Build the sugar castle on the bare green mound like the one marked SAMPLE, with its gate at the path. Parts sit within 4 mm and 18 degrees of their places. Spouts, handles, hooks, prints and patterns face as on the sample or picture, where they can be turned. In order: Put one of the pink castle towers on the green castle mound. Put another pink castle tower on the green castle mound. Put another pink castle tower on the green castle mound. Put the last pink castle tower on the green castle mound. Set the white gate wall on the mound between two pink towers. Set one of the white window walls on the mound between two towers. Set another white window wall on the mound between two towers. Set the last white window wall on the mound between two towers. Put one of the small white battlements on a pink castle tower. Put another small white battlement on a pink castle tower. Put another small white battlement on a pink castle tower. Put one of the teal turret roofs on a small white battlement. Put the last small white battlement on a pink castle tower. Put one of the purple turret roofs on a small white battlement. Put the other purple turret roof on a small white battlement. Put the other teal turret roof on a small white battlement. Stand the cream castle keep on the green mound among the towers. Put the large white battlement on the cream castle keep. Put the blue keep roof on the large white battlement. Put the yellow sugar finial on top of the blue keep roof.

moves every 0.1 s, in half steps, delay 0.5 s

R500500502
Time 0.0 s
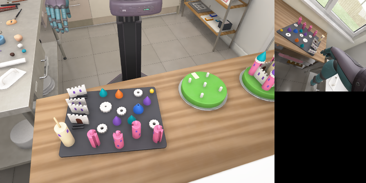C549 R422606433500600500509500400096t515488623i521606624m504606625r487607622l472604602e465501510

hold
Ri501500500r500489501l500498501
Ri502500500m501500500r500458494l502476507
Ri502500500m502500500r502437467l506446496
Rm502500500r503450448l507440468
Rl505462455
Rl501489465
Rl500500486
Rr500501495l500501494
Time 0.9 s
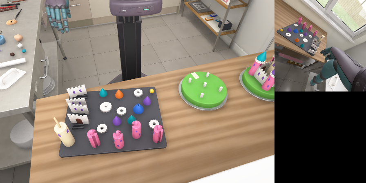C549 R422606433500600500509500400096t515488623i523605624m505606625r488561613l474576609e465501510

R500502500
R500512500e500512500
R500526500e500528500
R500542502e502544500
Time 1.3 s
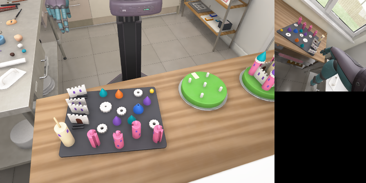C549 R422606433500600500509500400096t515488623i523606624m506606625r490539571l478538563e465501510

R502554502e498554500
R502564502e494558498
R500566502e492558499
R500562502e496556498
